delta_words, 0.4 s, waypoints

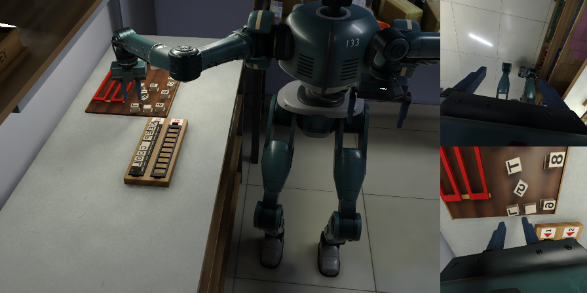R -307 892 1414, 0 100 -1, 100 0 4, 35. L 378 720 1016, 0 100 0, -98 0 19, 110. Base. Camera 1790, -1 62 79, 100 1 0

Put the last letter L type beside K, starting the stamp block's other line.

R left 2 down 24 away 12 tipaway 0 L right 0 B500500500
